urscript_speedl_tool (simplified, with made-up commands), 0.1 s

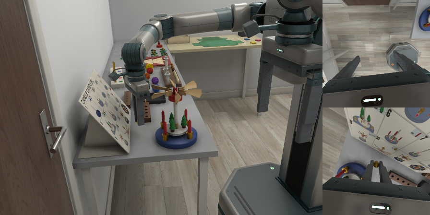R -104 481 925, 0 100 0, -43 0 90, 21. L 243 281 518, 0 100 0, -22 0 97, 128. Base. Camera 541, -2 42 91, 100 4 0

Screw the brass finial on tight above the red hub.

right: speedl(in_tool([0.051, -0.061, -0.221, 0.01, 0.01, -0.69]), a=5)
right: rq_move(223)
left: speedl(in_tool([0.000, 0.000, 0.000, 0.00, 0.00, 0.00]), a=5)
left: rq_move(0)
set_base([0.000, 0.000, 0.00])
